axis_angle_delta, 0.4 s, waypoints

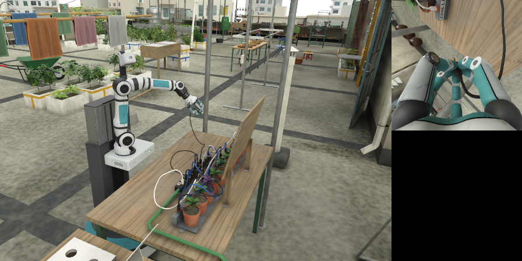R 435 416 246, 57 29 -77, -74 59 -33, 10, tips 0 -12 140, 12 -1 145, 10 9 142, -9 10 143, -11 -2 144. Base. Camera 1231 -1438 983, -37 84 -40, 91 42 3

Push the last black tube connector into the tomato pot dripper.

position: 2.4 -1.4 5.7; rotation: 0.64 0.10 -0.76 31.2; gripper: 3.0; thumb: 0.0 2.5 -2.0; index: -4.4 1.1 -4.9; middle: -2.6 -3.2 -4.1; ring: 2.5 -3.3 -4.2; little: 4.4 1.1 -4.9
